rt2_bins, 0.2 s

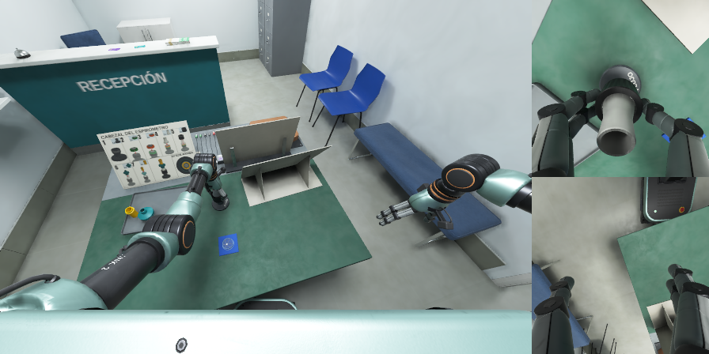R 380 -449 288, 0 0 -100, 0 100 0, 126, tips 0 -75 146, 12 74 147, -12 74 147. L 602 232 85, 1 1 -100, -59 -81 -2, 50, tips 0 33 145, 12 -34 146, -12 -34 146. Base. Head 0 52. Camera 126 -2 835, 62 0 -79, 0 -100 0

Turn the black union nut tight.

0 128 128 128 128 128 128 0 128 128 128 128 128 128 128 128 128 128 128 127 128 128 128 184 128 128 128 128 128 128 128 128 128 128 128 128 128 128
